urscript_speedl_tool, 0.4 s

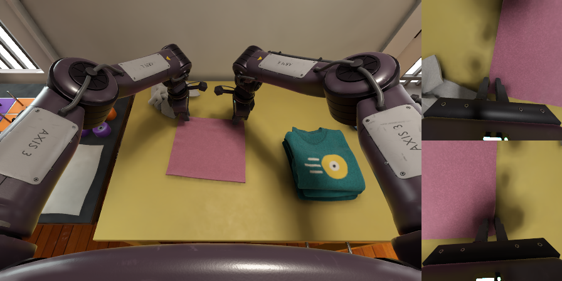R 96 616 509, -10 99 6, 0 -6 100, 15. L -96 615 527, 11 99 5, 0 5 -100, 15. Base. Head 0 56. Camera 1416, 0 83 55, 100 0 0

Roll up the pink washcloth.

speedl(in_tool([0.002, 0.007, -0.016, 0.01, 0.00, 0.00]), a=5) # right
rq_move(190) # right
speedl(in_tool([0.000, -0.008, -0.017, 0.00, -0.01, 0.01]), a=5) # left
rq_move(191) # left
set_base([0.000, 0.000, 0.000])
set_head([0.00, 0.00])
